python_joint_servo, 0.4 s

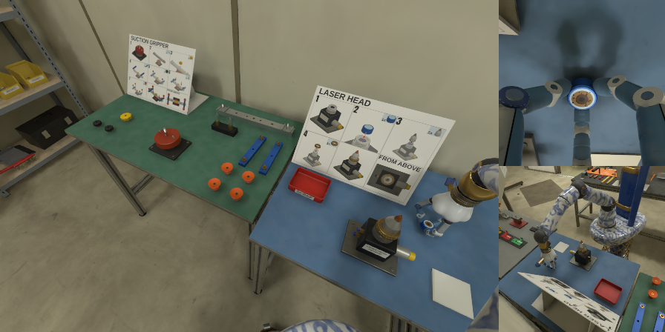R joints -3 48 9 72 -7 60 109, 628 79 22, 0 0 -100, -12 -99 0, 26, tips 0 -21 146, 19 11 146, -18 10 146. Torso joints 496. Base. Camera -8 210 667, 44 50 -75, 75 -66 0
arm.servo_j([-0.047, 0.844, 0.155, 1.254, -0.130, 1.055, 1.908])
arm.gripper.move(0.026)
arm.move_thumb(0.000, -0.021, 0.146)
arm.move_index(0.019, 0.011, 0.146)
arm.move_middle(-0.018, 0.010, 0.146)
torso.move(0.496)
base.move(0.000, 0.000, 0.000)

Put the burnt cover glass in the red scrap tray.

arm.servo_j([-0.055, 0.777, 0.188, 1.234, -0.141, 1.144, 1.799])
arm.gripper.move(0.012)
arm.move_thumb(0.000, -0.010, 0.141)
arm.move_index(0.003, 0.002, 0.138)
arm.move_middle(-0.003, 0.001, 0.138)
